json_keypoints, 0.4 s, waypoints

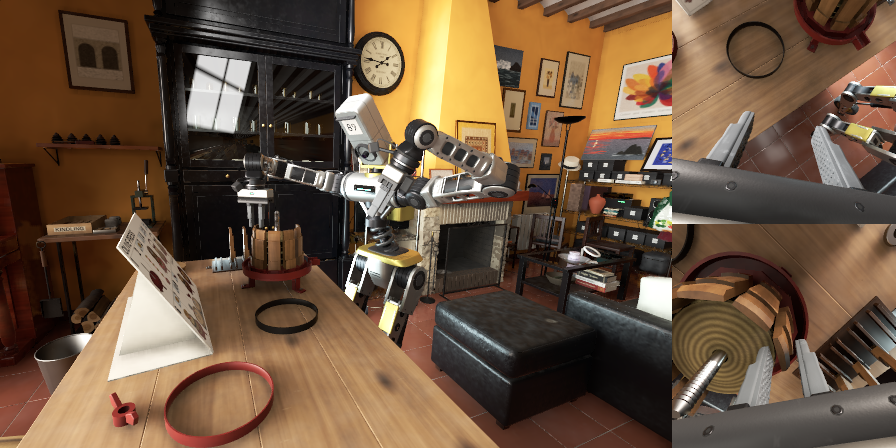R 518 -116 209, 0 0 -100, 58 -82 0, 26. L 404 332 306, 20 -43 -88, -91 -42 0, 62. Base. Camera 998 864 425, -64 -74 -20, -76 65 2
{"right": {"points": [518.1, -116.8, 328.9, 505.2, -97.7, 208.9, 531.7, -135.1, 208.8]}, "left": {"points": [380.6, 383.7, 411.7, 367.1, 315.1, 305.9, 441.1, 349.7, 305.6]}, "base": [0.0, 0.0, 0.000]}

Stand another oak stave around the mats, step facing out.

{"right": {"points": [483.3, -183.4, 360.3, 465.6, -166.8, 240.3, 500.8, -200.6, 240.4]}, "left": {"points": [380.4, 383.6, 411.8, 366.9, 315.0, 306.0, 441.0, 349.6, 305.7]}, "base": [-0.1, 0.0, 0.000]}
